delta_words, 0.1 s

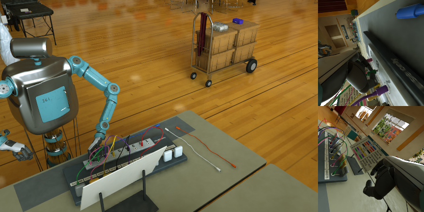R -641 951 1009, 36 93 -11, 89 -37 -27, 9, tips 17 30 106, 18 64 108, 7 43 74. L -367 1185 1264, 45 56 -70, 84 0 54, 2, tips 17 -34 106, 18 -56 109, 7 -45 62. Base. Camera 1244, 0 53 85, 100 0 0

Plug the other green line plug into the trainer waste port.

R right 0 open 1t500500500i500500500m500500500 L down 2 close 2t504486492i503516490m500500500 B500500500
